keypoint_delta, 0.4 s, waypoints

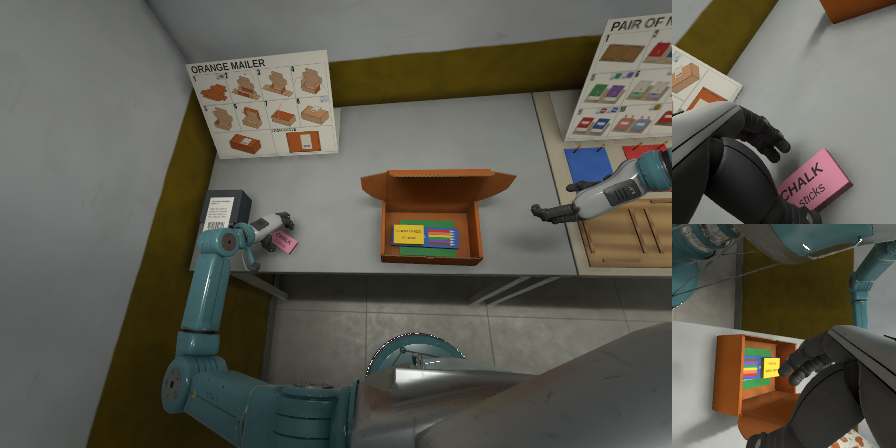R 357 602 276, -23 85 48, -83 9 -56, 66, tips 15 7 124, 21 87 125, 4 87 125. L -282 791 299, 2 100 1, -58 2 -82, 64, tips 15 -7 125, 22 -87 126, 4 -86 126. Base. Camera 1648, -14 91 38, 99 15 0

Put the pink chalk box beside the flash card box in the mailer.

R500500500t500500500i500500500m500500500 L496508500501500504495500497t499500500i500500500m500501500 B500499500
